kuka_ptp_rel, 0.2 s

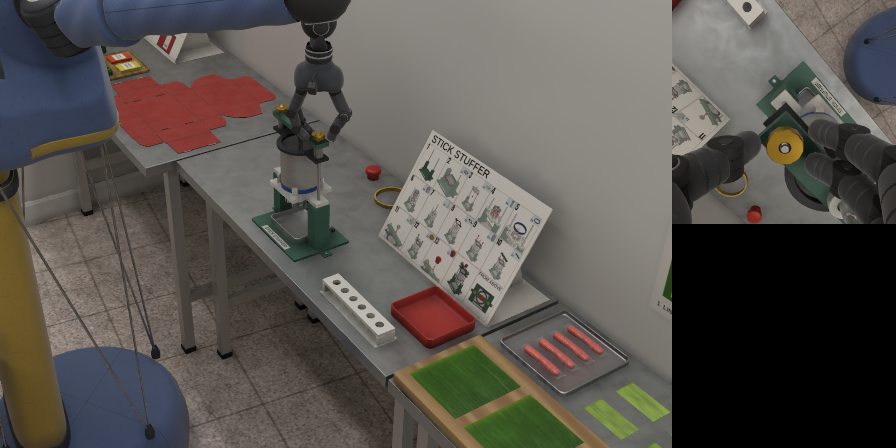R joints 116 52 -122 129 -73 6 22, 588 -298 328, 0 0 -100, -78 63 0, 37, tips 0 -30 177, 15 29 179, -15 29 178. Torso joints 813. Base. Camera -201 -2009 1330, 36 75 -56, 90 -43 1

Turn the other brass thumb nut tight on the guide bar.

PTP_REL {A1 0.68, A2 -0.08, A3 -0.83, A4 0.01, A5 0.74, A6 0.24, A7 -20.92}
GRIP(36.8)
